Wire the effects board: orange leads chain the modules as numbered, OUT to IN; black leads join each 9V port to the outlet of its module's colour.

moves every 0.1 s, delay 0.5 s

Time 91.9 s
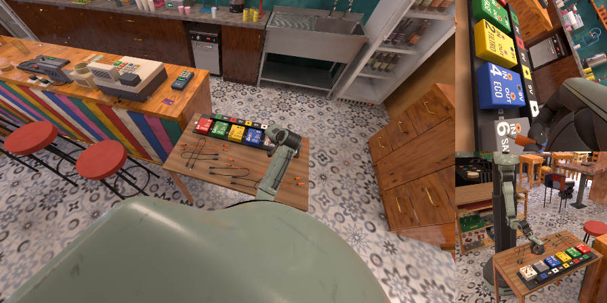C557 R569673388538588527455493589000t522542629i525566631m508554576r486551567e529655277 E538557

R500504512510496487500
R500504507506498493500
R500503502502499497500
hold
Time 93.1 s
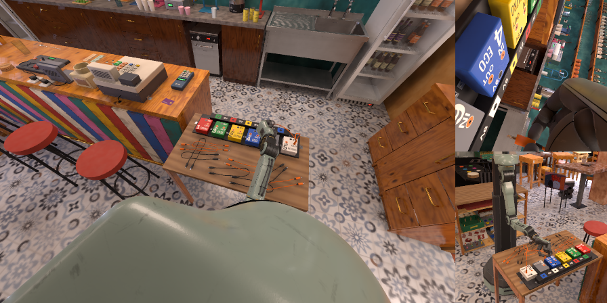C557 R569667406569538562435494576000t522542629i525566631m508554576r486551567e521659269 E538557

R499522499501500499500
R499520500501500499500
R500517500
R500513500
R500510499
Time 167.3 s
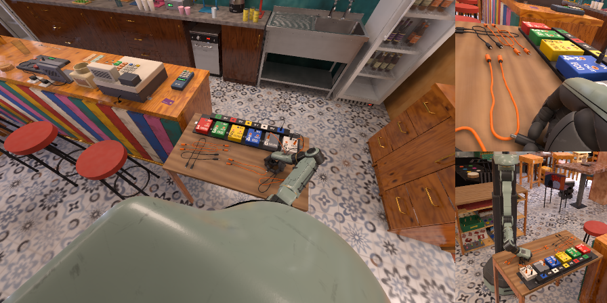C557 R565702353467591476440500580000t522542629i525568631m508552590r487548580e548647283 E538557

Rt501505498i501495497m500500496r500501497
Rt501506498m500500496r500501497
R500498500
R500493500t501507497i501494497m500500497r500501497
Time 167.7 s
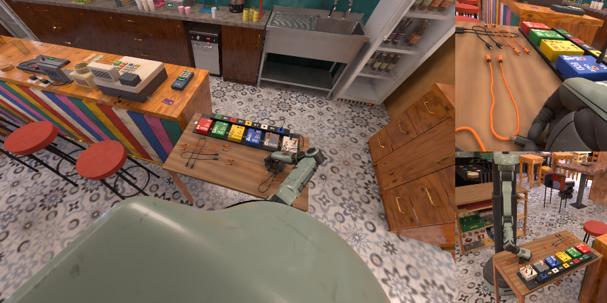C557 R565702353467591476440500580000t522542629i525567631m508552587r487548577e548647283 E538557

R500485502i501493496m500500497r500501497
R500476505500501500500t501508496i502492496m500500497r500501497
R501468513501504500500m500501497r500501497
R501463523502507499500t501507497i501493496
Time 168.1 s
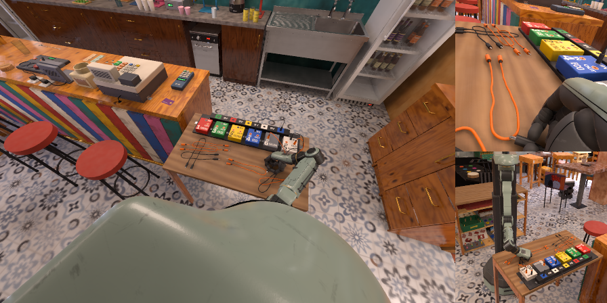C557 R565701353467591476440500580000t522542629i525567631m508552582r487549573e548647283 E538557

R501463534504510496500t500505498i500495497m500501498r500501498
R501465543506512494500t500504498i500496498r500501500
R500469548508512490500t501505498i501495498m500500501
R499473550510512485500i501494497m500501500
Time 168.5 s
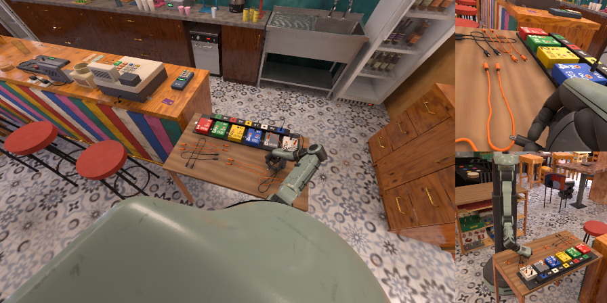C557 R565693355467591476441500581000t522542629i525567631m508552579r487550570e548647283 E538557

R498476551512511480500t501506497
R497480550513509476500t501507497i502493496m500500499r500500499
R496484547513507473500t501508497
R496488544513506471500t501508496i502492495
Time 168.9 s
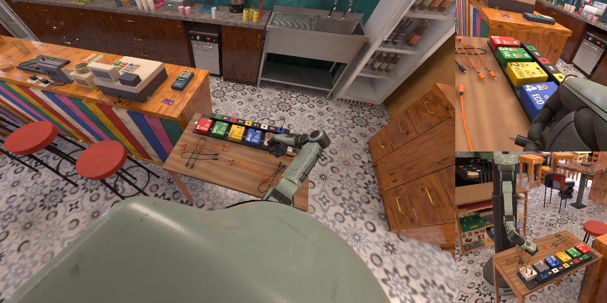C557 R566678372471595488454498589000t522542629i525567631m508554576r487552568e548644288 E538557

R496492541513504470500
R496495537512503469500
R496499534511502468500
R496502533510501467500
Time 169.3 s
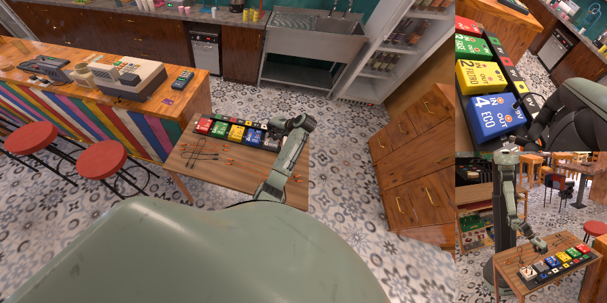C557 R566668395502600507467494594000t522542629i525567631m508554576r487552568e542644294 E538557

R497506530509500469500
R497511525508499473500
R498514520507499476500
R499514514505499481500
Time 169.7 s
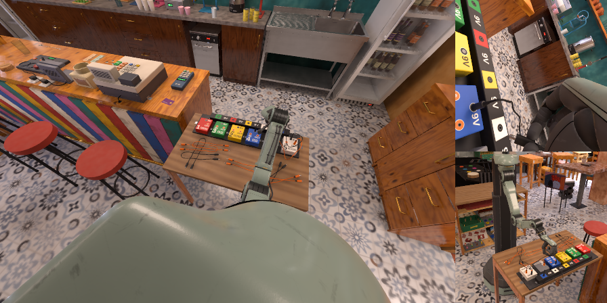C557 R566664413544587523469491595000t522542629i526567631m508554576r487552568e530645297 E538557

R498512510503499487500
R499508505502499493500t501507497i500493496
Rt501506498i500494497
Rt501504498i500496498
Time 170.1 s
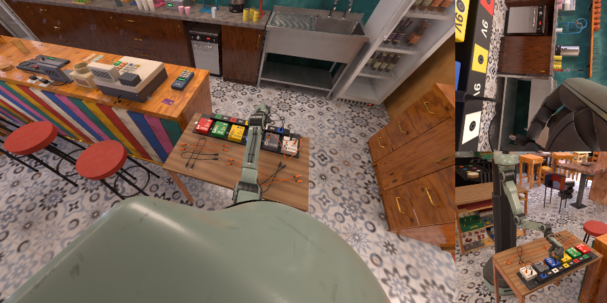C557 R566665426576557532466492594000t522542629i526567631m508554576r487552568e522646297 E538557

Rm500500501r500499501
Rt500504498m500500502
Rr500499502
R500504499499500498500
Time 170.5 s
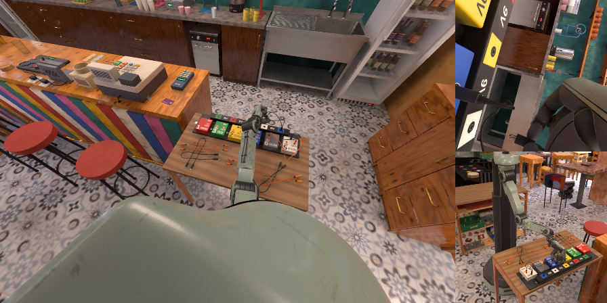C557 R566668430583543535464494593000t522542629i525567631m508554576r487552568e519646298 E538557

R500509499498500496500
R500516498498500494500
R500521498499500493500
R499522499499500494500
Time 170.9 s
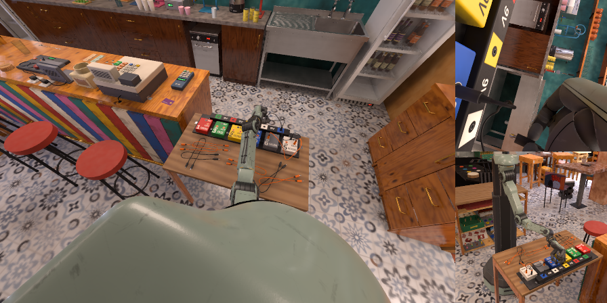C557 R566668430583543535464494593000t523542629i525567631m508554577r487551568e519646298 E538557

R499519500
R499514500500500499500
R500511499
R500507499
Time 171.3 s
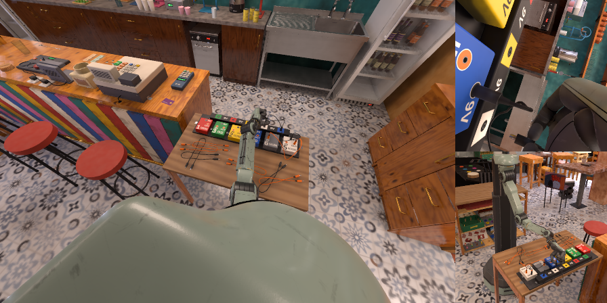C557 R566673430586538534464498593000t522542629i525567631m508554578r487551570e519647298 E538557

R500505500
Rt501505498i501495497r500500499
R500503500t501506498i501494497m500500499r500501499
Rt501506497r500501498
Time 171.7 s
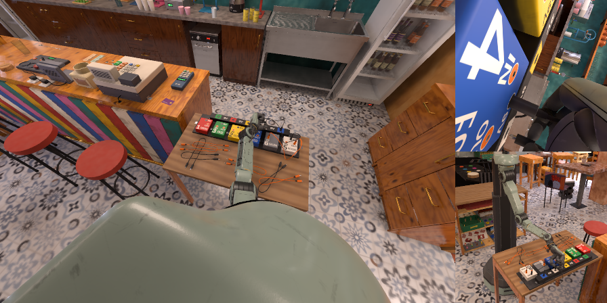C557 R566681430588534534464500593000t522542629i525567631m508554578r487551570e518646298 E538557

Rt501507497i501493496m500500498
R500502499t502508496i502492495
Rt502515492i503485491m500500501r500500501
Rt504523487i505478485
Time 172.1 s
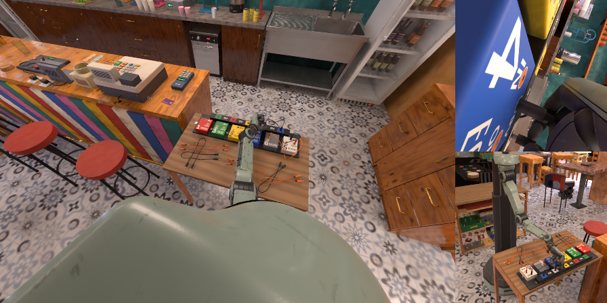C556 R566682430588534534464500593000t522542629i525567631m508554578r487551569e518646298 E538557

Rt504526485i505476483m500500501
Rt504526484i505475482m500500499r500500499
hold
R500503500
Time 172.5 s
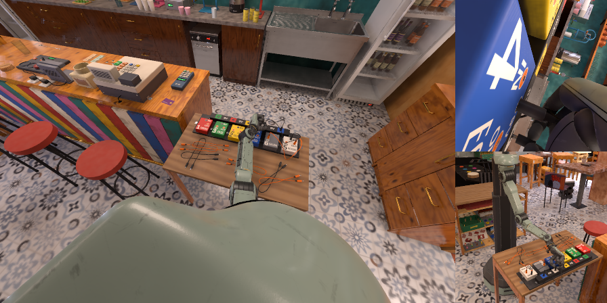C556 R566682430588534534464500593000t522543629i525567631m508554576r487552568e518646298 E538557

R500506500i506474481m500500499
R501508499
R501511498
R501512498
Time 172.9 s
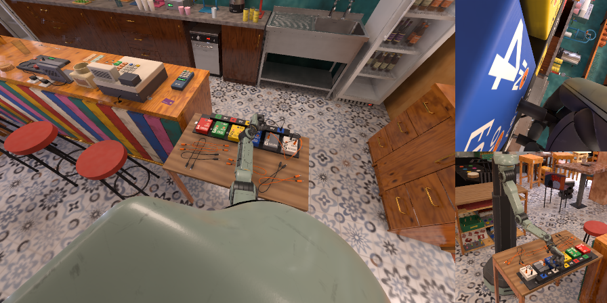C556 R566682430588534534464500593000t521544629i524567632m508554577r487552568e518646298 E538557

R501514498
R501515498
hold
hold
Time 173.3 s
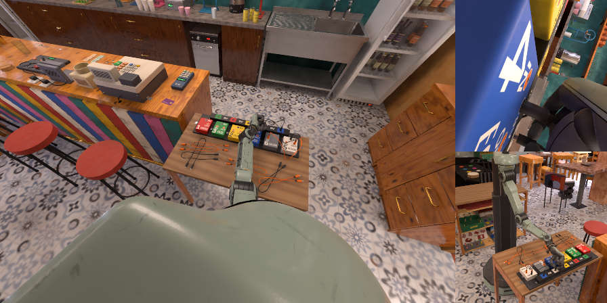C556 R566683430588534534464500593000t521544629i524567632m508554576r487551568e518646299 E538557

R501508499t506525485i506475481
R501506499t505516491i504483488m500499504r500499503
R501503499t504501498i501500496m500498509r500497508
R501501499t503490502i499511498m500500510r500499509
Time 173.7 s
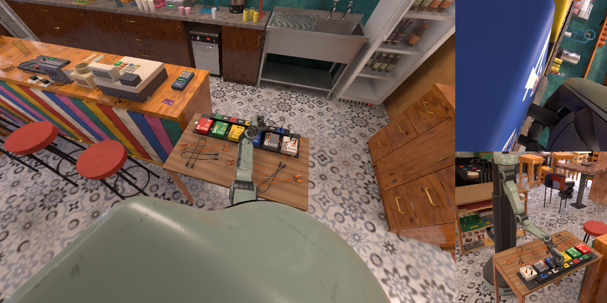C556 R566685430588533534464499593000t520544628i524567632m508554576r487551567e518646300 E538557

Rt503488503i499512499m500500510r500499507
Rt500489501i498511500r500499505
Rt499496499i499504500
hold
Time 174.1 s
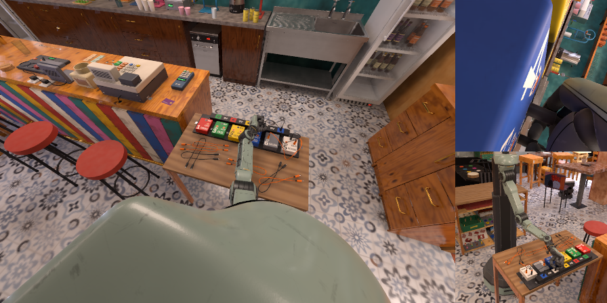C556 R566685430588534534464500593000t520544628i524567632m508553578r487551569e518646299 E538557

Rt500501500i500499501
hold
Ri500499500
hold
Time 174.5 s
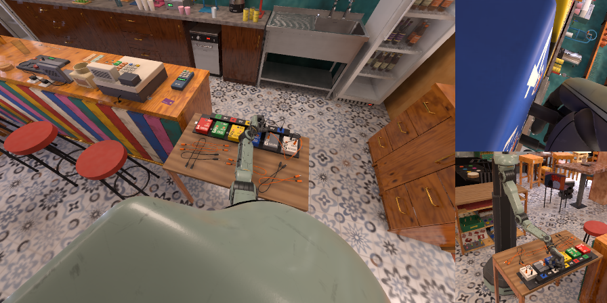C557 R566685429588534534464500593014t523533630i523580630m508552589r487548579e518646298 E538557

R500499499t500501500i500498500
R498498499t500501499i500498499m500500499
R495495498t501506498i501494498m500500497r500501498
R491489497499500502500t500501499i500499499m499500500r500501500
R489483496498501505500t500499501i500501501r500500501
R490477496497501508500m500500502
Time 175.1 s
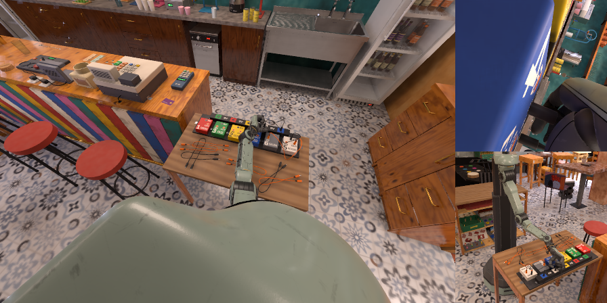C557 R566685429588534534464500593013t522533629i523579630m508552590r487548579e518646298 E538557

R492474497496500511500
R492474497495500513500
R485476496494500516500
R475479493493500518500
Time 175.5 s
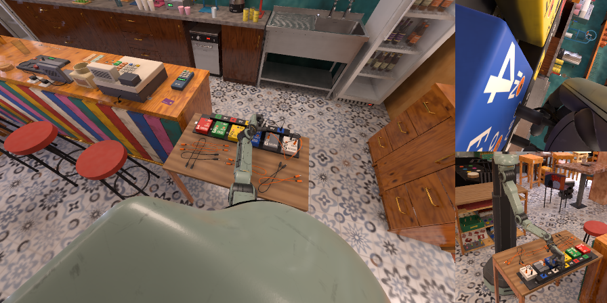C557 R563682428587536533464500593008t523537628i524576629m508552588r487549579e517647296 E538557

R462489489493499519500
R454500486493499518500
R450506485493499517500
R449508486493498517500
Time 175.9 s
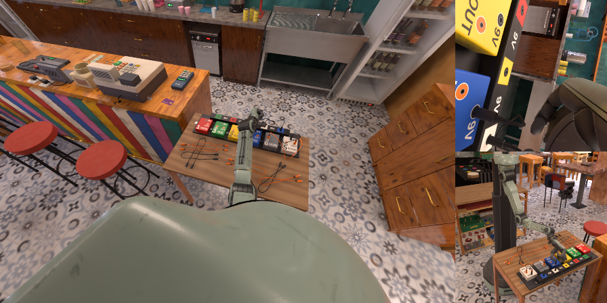C557 R558671426579553530464500593011t522534629i524578631m508552590r487548580e517647296 E538557

R449509486492498517500
R450509485492498517500
R449509485492499517500
R449509485492499518500
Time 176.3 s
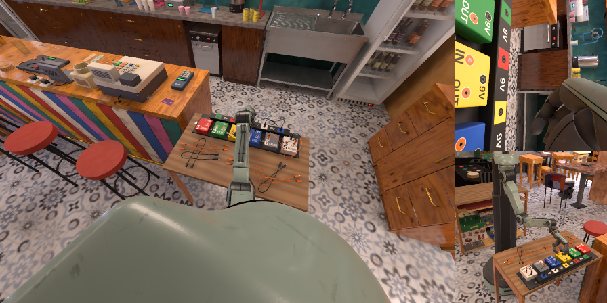C557 R540669421561575525462500593011t522534629i524578631m508552590r487548580e515647298 E538557

R449509486492498518500
R450510486492498517500
R449510486492498517500
R450510486491498517500
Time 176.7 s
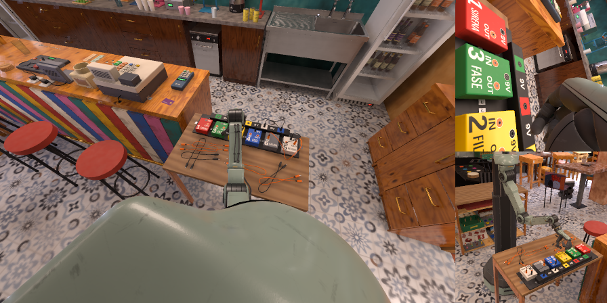C557 R517673414540590518458500591011t522534629i524578631m508552590r487548580e511647297 E538557

R450510486491498517500
R450510486491499516500
R449511486491499516500
R449511487491498517500
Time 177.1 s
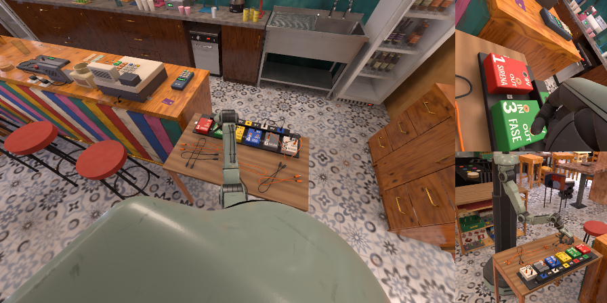C557 R493677407515599508455500589011t522534629i524578631m508552590r487548580e508647296 E538557

R451511487491498516500
R455510488492499515500
R465508491494499512500
R478506494496500508500
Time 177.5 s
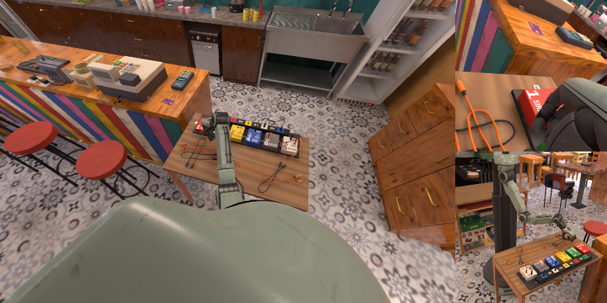C557 R469681399491599494452501588011t522534629i524578631m508552590r487548580e505647296 E538557

R489503497498500504500
hold
R500501500
hold
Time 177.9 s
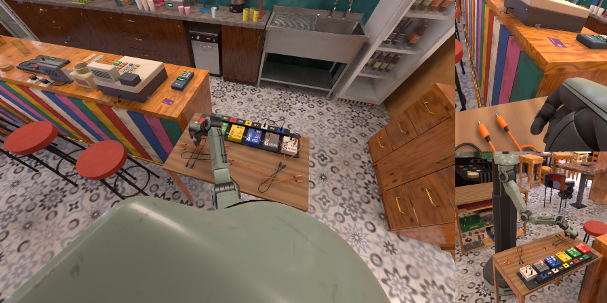C557 R448685393470594481449501586011t522534629i524578631m508552590r487548580e501647297 E538557

hold
hold
R497503499t500498500i500502500
R492506497501498499500
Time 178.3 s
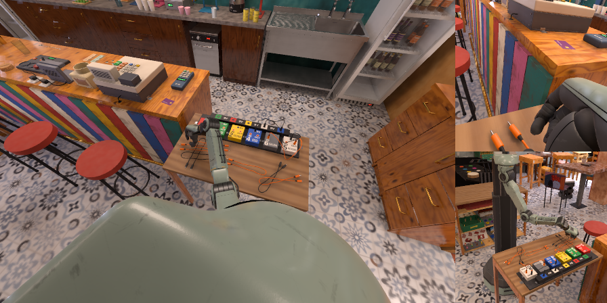C557 R443686392466591479449501586011t522534629i524578631m508552590r487548580e500646297 E538557

R485511495502496498500
R480515494502495497500
R477517493502495496500
R479517494503495497500
R484516495502496498500
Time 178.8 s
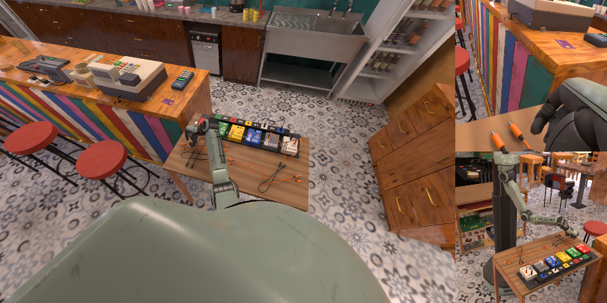C557 R442687392466592479448500586013t522534629i524579631m508552590r487548580e500647297 E538557

R490513497501498499500
R496511499
R499510499
R500507499
